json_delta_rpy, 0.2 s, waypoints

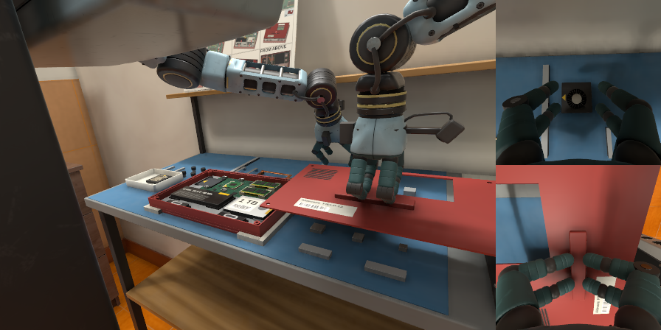R 287 -182 877, 0 1 -100, -100 0 0, 9, tips 19 -13 108, 19 13 109, -19 13 109, -19 -13 108. L 584 -37 852, 52 -2 -86, -4 -100 0, 54, tips 18 35 131, 19 -35 131, -19 -35 131, -19 35 131. Base. Camera -114 -250 1073, 76 57 -30, 57 -81 -11

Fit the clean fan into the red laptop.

{"right": {"position": {"x": 0.1, "y": -0.2, "z": 0.5}, "rotation": {"roll": 0.0, "pitch": -0.1, "yaw": 0.0}, "grip": 0.00, "thumb": {"thumb_x": 0.0, "thumb_y": 15.0, "thumb_z": -13.9}, "index": {"index_x": 0.0, "index_y": -22.0, "index_z": -20.1}, "middle": {"middle_x": 0.0, "middle_y": -22.0, "middle_z": -24.0}, "ring": {"ring_x": 0.0, "ring_y": 22.0, "ring_z": -25.9}}, "left": {"position": {"x": -0.2, "y": 1.6, "z": -1.1}, "thumb": {"thumb_x": 0.0, "thumb_y": 0.3, "thumb_z": 0.0}, "index": {"index_x": 0.0, "index_y": -0.2, "index_z": 0.1}, "middle": {"middle_x": 0.0, "middle_y": 0.3, "middle_z": 0.0}, "ring": {"ring_x": 0.0, "ring_y": -0.3, "ring_z": 0.0}}, "base": {"forward": -0.1, "left": 0.0, "turn_left": 0.0}}
